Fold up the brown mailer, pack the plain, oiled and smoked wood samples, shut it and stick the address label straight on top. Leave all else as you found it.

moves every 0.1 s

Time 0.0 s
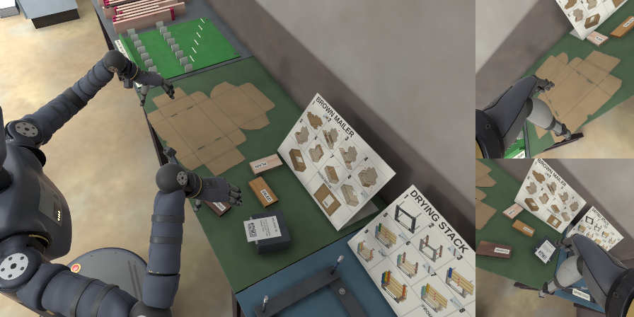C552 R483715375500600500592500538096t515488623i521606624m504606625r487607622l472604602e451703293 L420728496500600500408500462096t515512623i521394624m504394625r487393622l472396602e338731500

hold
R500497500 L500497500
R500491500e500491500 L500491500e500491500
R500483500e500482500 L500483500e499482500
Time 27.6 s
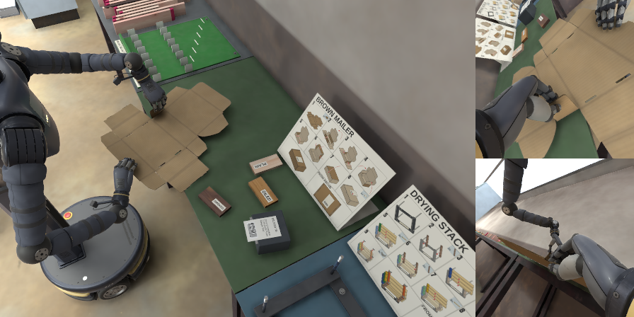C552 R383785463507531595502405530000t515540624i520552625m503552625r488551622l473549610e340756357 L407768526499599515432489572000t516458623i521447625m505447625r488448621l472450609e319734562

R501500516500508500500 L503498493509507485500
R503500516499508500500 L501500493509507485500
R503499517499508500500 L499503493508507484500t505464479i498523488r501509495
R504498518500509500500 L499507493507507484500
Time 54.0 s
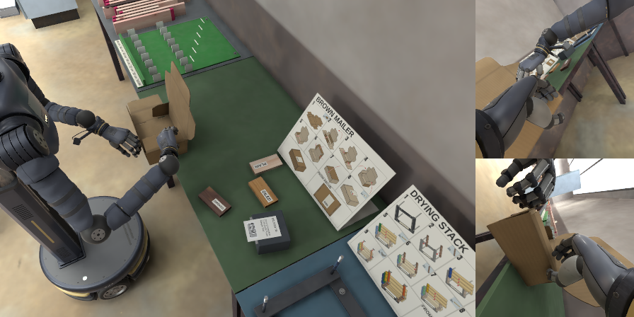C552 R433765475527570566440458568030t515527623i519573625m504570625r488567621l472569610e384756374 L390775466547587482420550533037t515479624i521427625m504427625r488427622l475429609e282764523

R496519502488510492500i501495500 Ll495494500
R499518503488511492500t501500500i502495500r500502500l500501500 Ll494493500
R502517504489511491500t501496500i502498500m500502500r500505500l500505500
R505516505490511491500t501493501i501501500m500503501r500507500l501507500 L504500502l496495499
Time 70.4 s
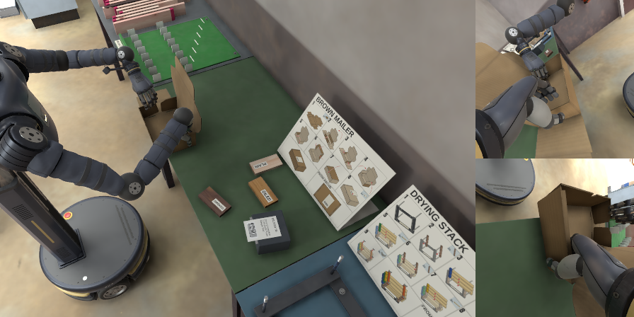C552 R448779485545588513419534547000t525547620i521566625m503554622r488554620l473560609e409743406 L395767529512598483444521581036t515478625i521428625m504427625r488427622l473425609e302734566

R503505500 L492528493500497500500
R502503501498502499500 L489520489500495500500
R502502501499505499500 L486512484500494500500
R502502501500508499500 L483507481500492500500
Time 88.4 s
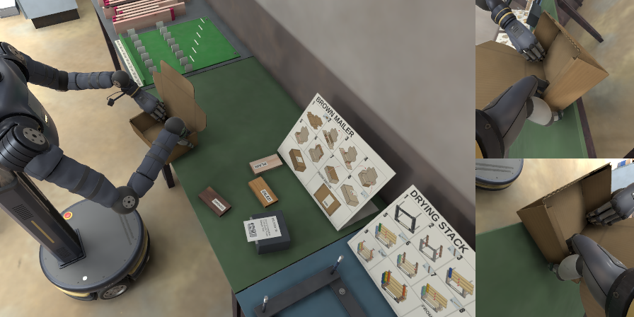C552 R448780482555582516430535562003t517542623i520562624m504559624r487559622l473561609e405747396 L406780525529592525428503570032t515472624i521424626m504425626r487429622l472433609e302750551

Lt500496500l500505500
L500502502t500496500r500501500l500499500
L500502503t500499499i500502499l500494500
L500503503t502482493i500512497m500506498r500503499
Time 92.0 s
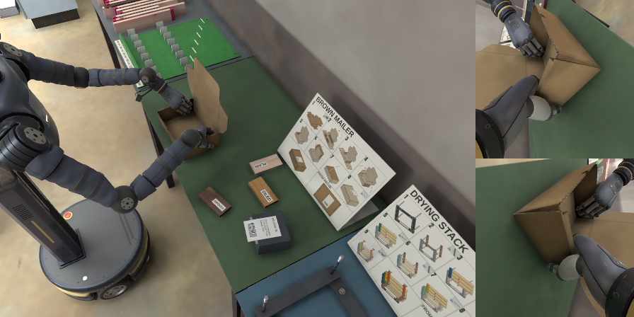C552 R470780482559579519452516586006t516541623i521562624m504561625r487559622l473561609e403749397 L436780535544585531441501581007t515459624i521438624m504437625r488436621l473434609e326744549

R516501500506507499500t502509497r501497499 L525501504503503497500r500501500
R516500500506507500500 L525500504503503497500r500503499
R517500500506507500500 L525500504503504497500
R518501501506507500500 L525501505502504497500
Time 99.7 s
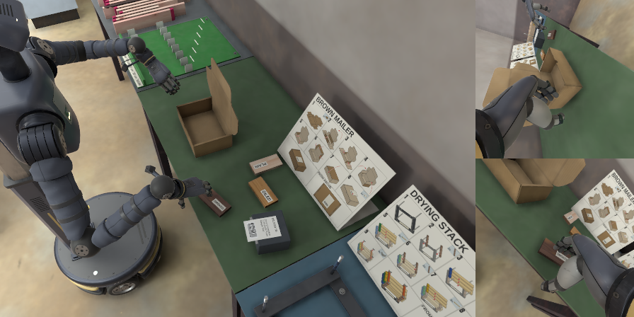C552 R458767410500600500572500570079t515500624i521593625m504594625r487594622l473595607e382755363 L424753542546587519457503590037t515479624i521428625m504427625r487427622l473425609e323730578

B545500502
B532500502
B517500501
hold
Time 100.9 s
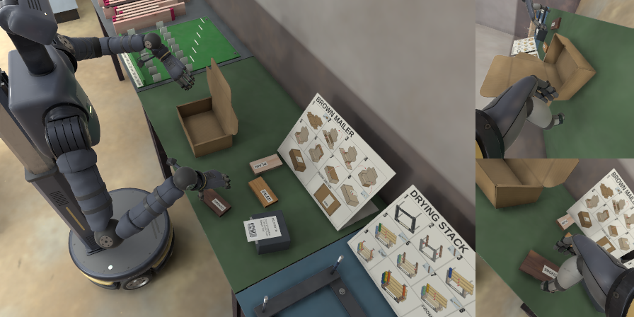C552 R474766418500600500571500570079t515500624i521593625m504594625r487594622l473595607e396755369 L440753549546587519457503590037t515479624i521428625m504427625r487427622l473425609e336730584

R501503500
R501514499
R502526498
R502529498
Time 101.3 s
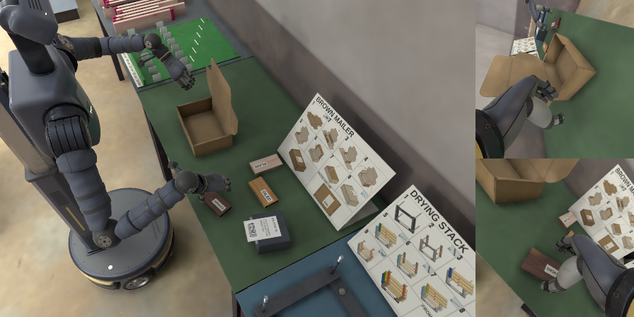C552 R475772417500600500571500570079t515500624i521593625m504594625r487594622l473595607e394756370 L440753550546587519457503590037t515479624i521428625m504427625r487427622l473425609e336730584

R502525499t500504500i500496500m500496500r500496500l500496501
R501519500t500505500m500495500r500495500l500496502
R500513500t500505500i500496500m500495500r500495500l500497501
R499507500t500505500i500496500m500495500r500495500l500492501
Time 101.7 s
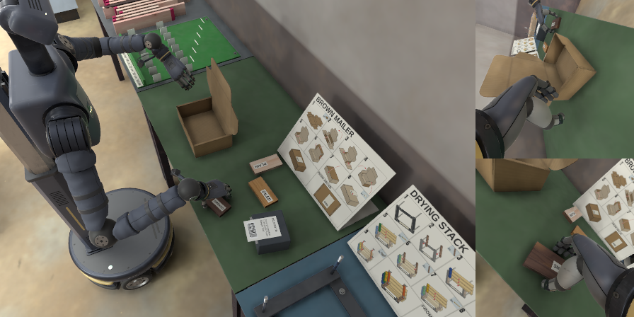C552 R476781417500600500571500570070t515504624i521589625m504589625r487590622l473591608e391758371 L440753550546587519457503590037t515479624i521428625m504427625r487427622l473425609e336730584

Rt500505500i500496500m500495500r500495500
Rt500505500i501496500m500495500r500495500l500494500
Rt500504500i501495500m500495500r500495500l500495500
Rt500504500i500495500m500495500r500495500l500495500
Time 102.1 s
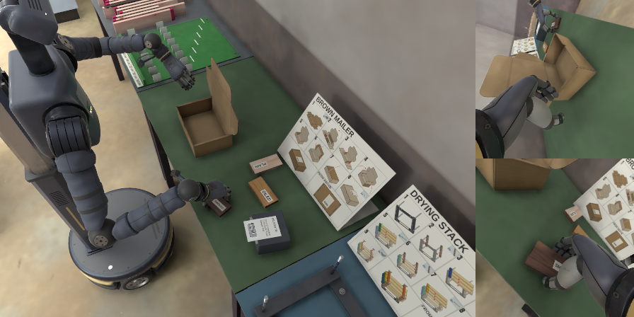C552 R475782417500600500571500570060t515509624i521585625m504584625r487584622l473583609e390758371 L440753550546587519457503590037t515479624i521428625m504427625r487427622l473425609e336730584

Rt500504500i500495500m500495500r500495500l499495500
Rt500499500i500495500m500501500r500495500l499495500
Rt500504500i500498500m500499500r500499500l499500500
Rt500514499i500496500m500497500r500499500l500501500
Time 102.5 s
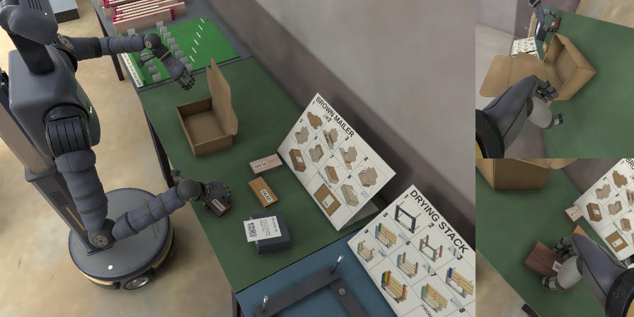C552 R475782417500600500571500570057t515508624i521580626m504582625r487579622l472576609e390758371 L440753550546587519457503590037t515479624i521428625m504427625r487427622l473425609e336730584

R500498500t501523497i500492499m500494499r500498500
R500489500t501524497i499490499
R501479500t500523496i499487498m500492498l500499500
R501472500r501496499
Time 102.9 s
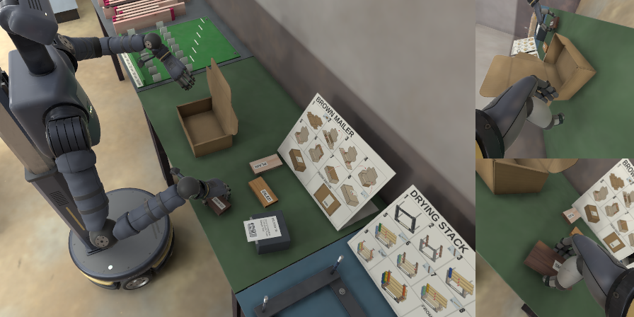C552 R475779417500600500571500570054t516512624i521581626m504581625r487581622l472578609e392757370 L440753550546587519457503590037t515479624i521428625m504427625r487427622l473425609e336730584

R500471500e512496498
R500482500l500499500e508498500
R500494500e503500500
hold
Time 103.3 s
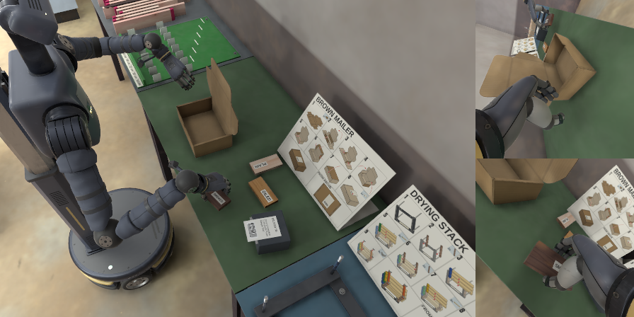C552 R476769417500600499571500570054t516511624i521580625m504580625r487580622l472577609e396756369 L440753550546587519457503590037t515479624i521428625m504427625r487427622l473425609e336730584

hold
R491484502507495499500
R482468504513491497500
R479460506515490497500
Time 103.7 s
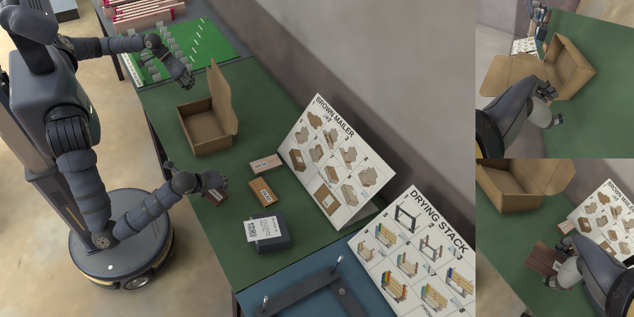C552 R472762418502600509566492574054t516511624i521580625m504580625r488580622l472576609e394756368 L440753550546587519457503590037t515479624i521428625m504427625r487427622l473425609e336730584

R480458510514489498500
R482458515511488498500e511498502
R484458521508488499500
R485462529504489502500
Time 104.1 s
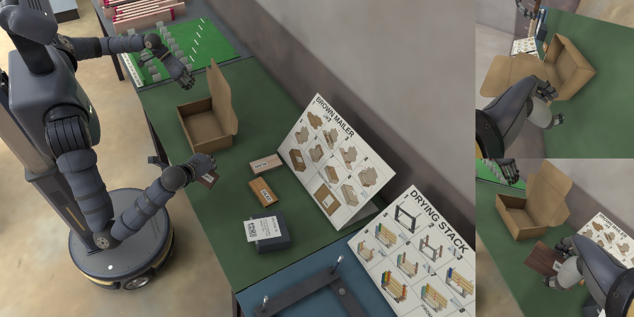C552 R464744425502596527552476582054t516511624i521580625m504580625r488580622l472576609e398754368 L440753550546587519457503590037t515479624i521428625m504427625r487427622l473425609e336730584

R487467536500491504500
R490475543496493505500t499523497i500488499r500497500
R492484548492496506500e551483518
R495494551490499507500
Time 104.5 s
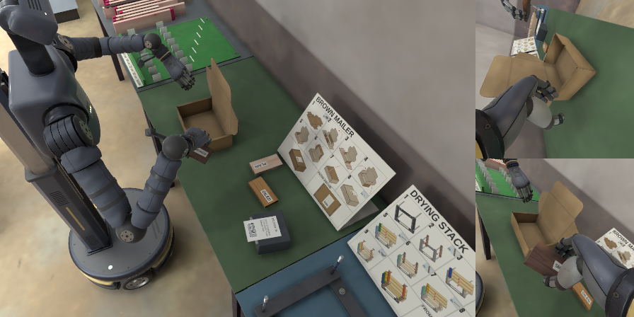C552 R458733443492598520544485589054t515511624i521580625m504580625r487580622l472576609e418748372 L440753549546587519457503590037t515479624i521428625m504427625r487427622l473425609e336730584

R497501553489500506500e546480526
R499509553490502505500e538484531
R501514551491503504500e528494541
R501517550492503502500
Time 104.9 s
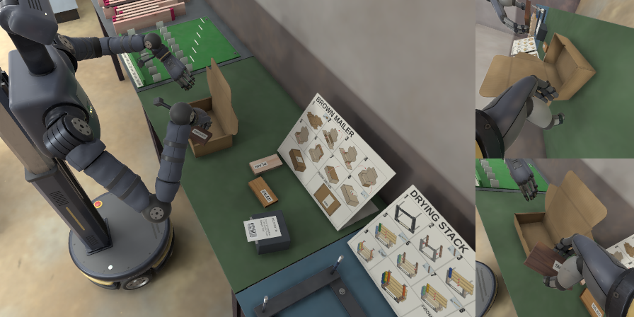C552 R457735463484599506546502589054t515511624i521580626m504580625r487580622l472576609e435741387 L440753550546587519457503590037t515479624i521428625m504427625r487427622l473425609e336730584

R502520549494503500500
R503522548496502498500
R504524547498502496500
R505525545499501494500
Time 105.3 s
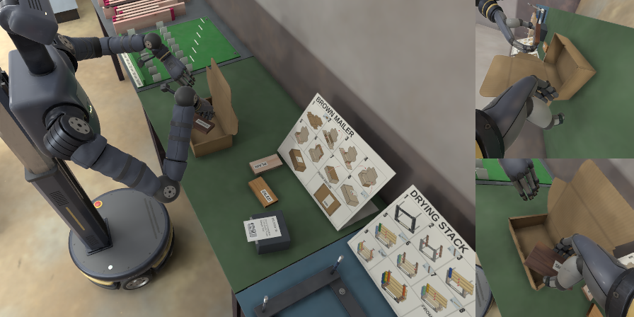C552 R458744484485599497549510586054t515511624i521580626m504580625r487580622l472576609e438742405 L440753550546587519457503590037t515479624i521428625m504427625r487427622l473425609e336730584

R505526544501500493500
R506527544503500491500
R506526541504499490500
R503516525
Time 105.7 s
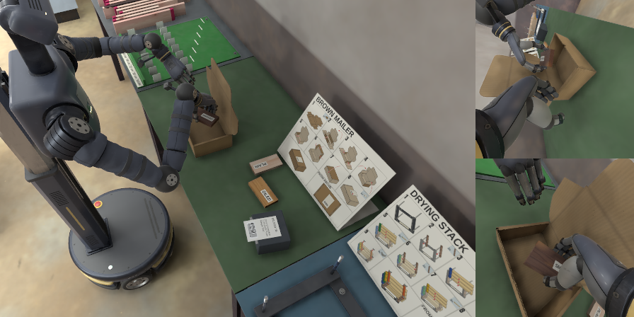C552 R461757506498600499550502587054t515511624i521580626m504580625r487580622l472576609e436745416 L440753550546587519457503590037t515479624i521428625m504427625r487427622l473425609e336730584

hold
R500501500501500499500
hold
hold
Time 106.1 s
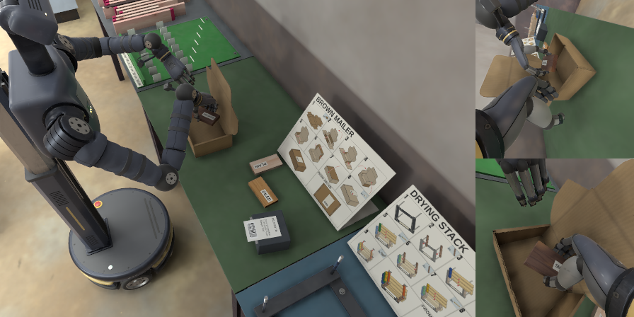C552 R461758508500600500550500587054t515511624i521580626m504580625r487580622l472576609e435745417 L440753549546587519457503590037t515479624i521428625m504427625r487427622l473425609e336730584

hold
hold
R501515500t501536492i500482497m501490499r500495499
R501532500t503547485i500475494m501486497r500494499
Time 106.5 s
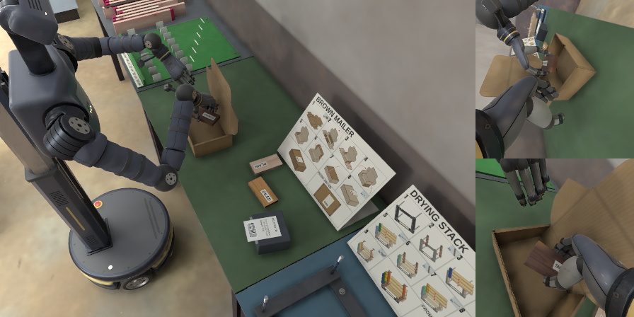C552 R461761508500600500550500587053t515512624i521580626m504580625r487580622l472576609e435746416 L440753550546587519457503590037t515479624i521428625m504427625r487427622l473425609e336730584

R500538500r500493499
R500536501t503548484i499473494m500484496l500499500
R500529500
R500521499t502537490i500480496m500488497r500495499
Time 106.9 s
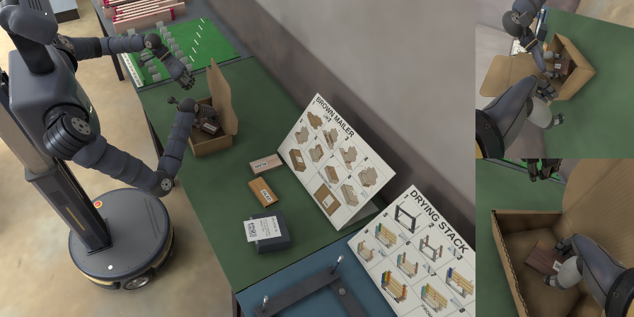C552 R462776508500600500550500587052t515513625i521580625m504580625r487580622l472576609e430751413 L440753550546587519457503590037t515479624i521428625m504427625r487427622l473425609e336730584

R500515500t500513498i500493499m501496499r500498500
R499511500t500499500i500501500m501501500r500501500l500502500
R499505500t500498500i500502500m500502500r500503500l500503500
Rt500498500i500503500m500503500r500504500l500505500
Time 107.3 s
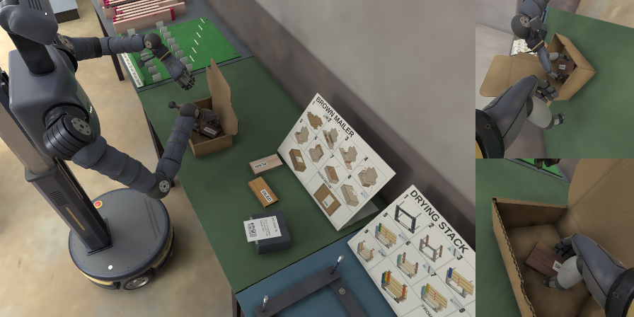C552 R461781508500600500550500587057t515509624i521582625m504582625r487581622l472577609e428752413 L440753550546587519457503590037t515479624i521428625m504427625r487427622l473425609e336730584

Rt500497500i500504500m500504500r500505500l500505500
Rt500490499i500511500m500511500r500511500l500515498
Rt500489500i500511500m500511500r501510500l500515498
R500498500t500493500i500507500m500507500
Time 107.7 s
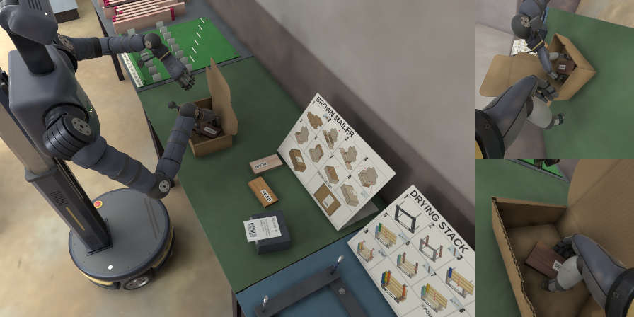C552 R461781508500600500550500587076t515501624i521592626m504592625r487592622l472592608e428752413 L440753550546587519457503590037t515479624i521428625m504427625r487427622l473425609e336730584

R500491500t500498500
R500482500t500501500
R500470500
R500462500
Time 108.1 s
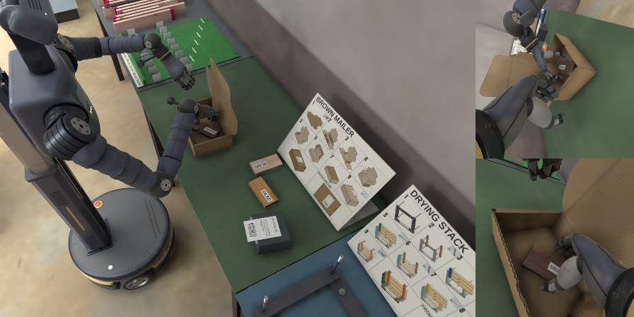C552 R461773508500600500550500587080t515499624i521594625m504594625r488594622l472596607e430750414 L440753550546587519457503590037t515479624i521428625m504427625r487427622l473425609e336730584

R500459500
R500461500
R500476500
hold
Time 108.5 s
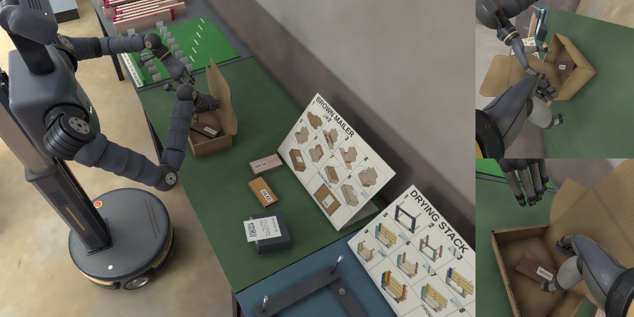C552 R461758508500600500550500587080t515499624i521594626m504594625r488594622l472596607e435746417 L440753550546587519457503590037t515479624i521428625m504427625r487427622l473425609e336730584

R500500500
hold
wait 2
R502498478501504498500
R506496455501508497500
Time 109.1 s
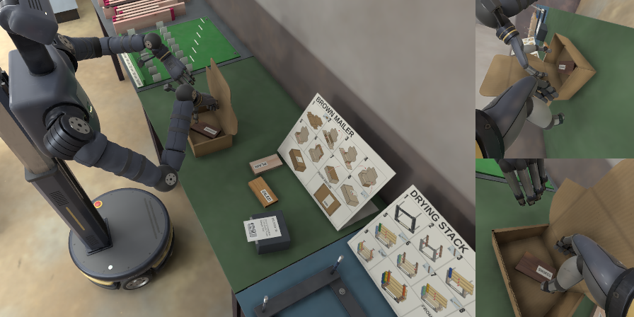C552 R462758505501600500552499585080t515499624i521594626m504594625r488594622l472596607e435746414 L440753550546587519457504590037t515479624i521428625m504427625r487427622l473425609e336730584

R510498447501509497500
R514500448501508497500
R517502451501507498500
R520503453501507499500
